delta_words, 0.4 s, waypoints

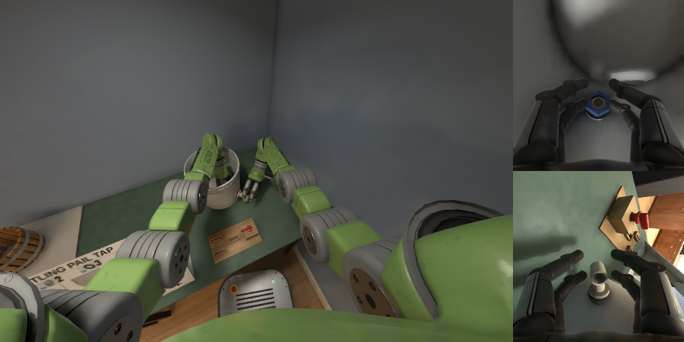R -31 744 377, -32 71 -62, -29 -70 -65, 39, tips 18 -29 146, 18 26 146, -18 27 146, -18 -27 146. L -130 747 414, 23 89 -39, 37 29 88, 27, tips 18 21 147, 18 -21 146, -18 -23 147, -18 23 147. Base. Camera 815, 0 82 58, 100 0 0

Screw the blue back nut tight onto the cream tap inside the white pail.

R left 1 near 4 tipaway 20 tipright 9 open 12t500495500i500507501m500507500r500493500 L right 0 tipaway 0 open 1t500500500i500500500m500537482r500463482 B500500500
